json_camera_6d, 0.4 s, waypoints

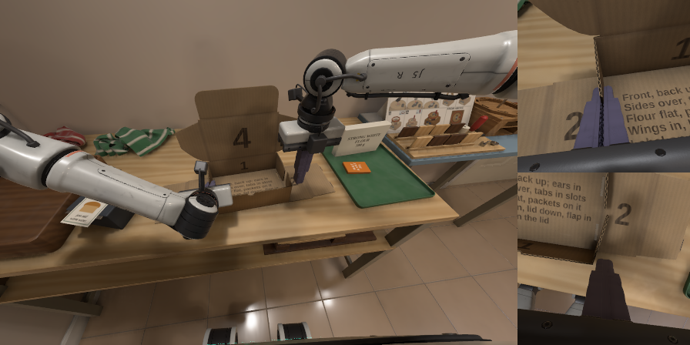R 110 14 474, 0 69 72, 98 -15 15, 0. L -156 41 568, -17 -16 97, 98 -15 14, 2. Base. Head -3 46. Camera 459, 0 -69 -72
{"right": {"position": [0.110, 0.014, 0.474], "rotation": [-0.206, -0.707, 0.676, 0.979, -0.146, 0.145], "gripper": 0.000}, "left": {"position": [-0.156, 0.041, 0.568], "rotation": [-0.126, -0.976, -0.179, 0.978, -0.152, 0.142], "gripper": 0.002}, "base": [0.000, 0.000, 0.000], "head": [-0.051, 0.804]}

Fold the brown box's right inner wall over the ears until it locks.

{"right": {"position": [0.184, -0.029, 0.507], "rotation": [-0.174, -0.710, 0.682, 0.985, -0.124, 0.122], "gripper": 0.000}, "left": {"position": [-0.157, 0.034, 0.578], "rotation": [-0.142, -0.975, -0.173, 0.989, -0.148, 0.021], "gripper": 0.000}, "base": [0.000, 0.000, 0.000], "head": [-0.051, 0.804]}
